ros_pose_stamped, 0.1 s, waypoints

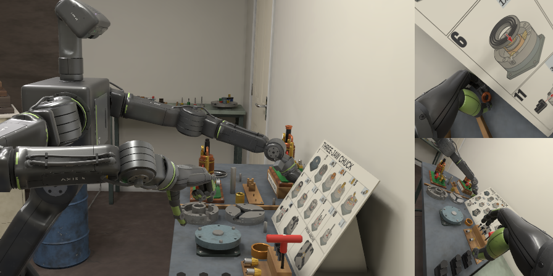R 362 -336 201, 28 31 -91, 61 68 41, 66, tips 15 6 124, 24 87 125, 7 87 125, -10 40 66, -21 39 59. L 723 138 15, 0 0 -100, -97 25 -1, 21, tips 15 -27 125, 23 -63 125, 6 -62 126, -10 -40 63, -21 -39 57. Base. Camera 354 -1243 546, 3 98 -21, 100 -3 3
right_pose: {position: {x: 0.3625, y: -0.3358, z: 0.2011}, orientation: {x: 0.350, y: 0.913, z: 0.197, w: 0.076}}
right_gripper: {position: 0.0663}
right_thumb: {thumb_x: 0.0150, thumb_y: 0.0059, thumb_z: 0.1243}
right_index: {index_x: 0.0240, index_y: 0.0871, index_z: 0.1252}
right_middle: {middle_x: 0.0068, middle_y: 0.0873, middle_z: 0.1250}
right_ring: {ring_x: -0.0099, ring_y: 0.0404, ring_z: 0.0656}
right_little: {little_x: -0.0212, little_y: 0.0393, little_z: 0.0595}
left_pose: {position: {x: 0.7233, y: 0.1380, z: 0.0150}, orientation: {x: -0.614, y: 0.789, z: -0.003, w: 0.000}}
left_gripper: {position: 0.0209}
left_thumb: {thumb_x: 0.0149, thumb_y: -0.0268, thumb_z: 0.1246}
left_index: {index_x: 0.0235, index_y: -0.0633, index_z: 0.1253}
left_middle: {middle_x: 0.0058, middle_y: -0.0622, middle_z: 0.1258}
left_ring: {ring_x: -0.0099, ring_y: -0.0402, ring_z: 0.0632}
left_little: {little_x: -0.0211, little_y: -0.0391, little_z: 0.0572}
base: {forward: 0.0000, left: 0.0000, turn_left: 0.000}

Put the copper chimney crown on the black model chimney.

right_pose: {position: {x: 0.3631, y: -0.3362, z: 0.2007}, orientation: {x: 0.350, y: 0.913, z: 0.193, w: 0.074}}
right_gripper: {position: 0.0668}
right_thumb: {thumb_x: 0.0150, thumb_y: 0.0062, thumb_z: 0.1243}
right_index: {index_x: 0.0240, index_y: 0.0879, index_z: 0.1251}
right_middle: {middle_x: 0.0068, middle_y: 0.0875, middle_z: 0.1251}
right_ring: {ring_x: -0.0100, ring_y: 0.0404, ring_z: 0.0658}
right_little: {little_x: -0.0216, little_y: 0.0392, little_z: 0.0589}
left_pose: {position: {x: 0.7237, y: 0.1379, z: 0.0137}, orientation: {x: -0.614, y: 0.789, z: 0.002, w: 0.000}}
left_gripper: {position: 0.0067}
left_thumb: {thumb_x: 0.0157, thumb_y: -0.0373, thumb_z: 0.1226}
left_index: {index_x: 0.0230, index_y: -0.0603, index_z: 0.1246}
left_middle: {middle_x: 0.0057, middle_y: -0.0576, middle_z: 0.1242}
left_ring: {ring_x: -0.0099, ring_y: -0.0402, ring_z: 0.0611}
left_little: {little_x: -0.0203, little_y: -0.0396, little_z: 0.0559}
base: {forward: -0.0001, left: -0.0005, turn_left: 0.000}
